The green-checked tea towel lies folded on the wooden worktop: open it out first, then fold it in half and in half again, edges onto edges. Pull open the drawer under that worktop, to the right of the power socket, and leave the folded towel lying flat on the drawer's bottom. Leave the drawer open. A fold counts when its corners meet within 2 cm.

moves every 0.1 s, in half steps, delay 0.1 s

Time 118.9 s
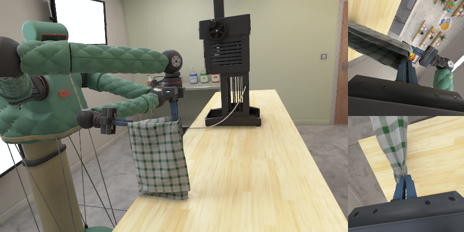C515 R494563467498600495531506595005e379490416 L449565481595509469518405526003e463561601

R528544594495500502500 L524546592486498504500e513540604
R529544595493500501500 L526546593485498503500e508542606
R529548595493500501500 L528548594484498505500e503538606
R529554590493500501500 L526554588486498506500e498540603
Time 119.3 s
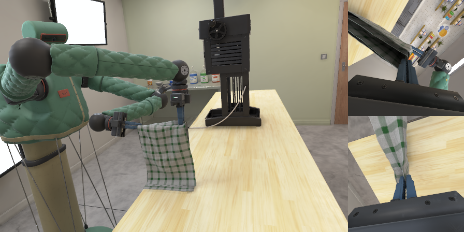C515 R500573486496600491531510595005e393491426 L455575499595509469520409536003e465569622

R526562584490500502500 L522560582484498505500e492540597
R523568577489500503500 L520568574484498505500e486544592
R522570570487500502500 L518570568484498505500e483542588
R522576570487498502500 L516574567483498507500e479542591
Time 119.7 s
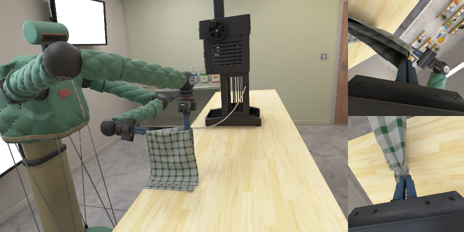C515 R506587503494598484531517594005e408495439 L460588516595509469523414546003e464577642

R522572570487498502500 L518574568481498506500e476538589
R521574572487500502500 L518576568481498506500e474534588
R521576572487500502500 L518576568481500506500e471530584
R522576570487500502500 L518574568483500507500e470528583
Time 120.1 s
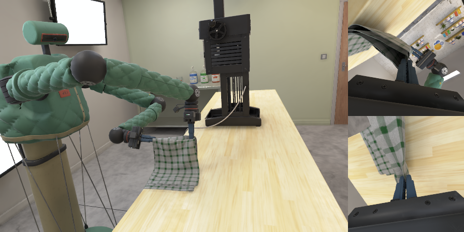C515 R510604517491596475530527592005e421503454 L465605530595509469526422557003e459585660

R523572568487500502500 L518572568484498505500e469524576
R520568565487500502500 L517570563484498505500e470520570
R518564559487500502500 L515564558484498505500e472518562
R515554549490498502500 L512552547484498505500e476514550
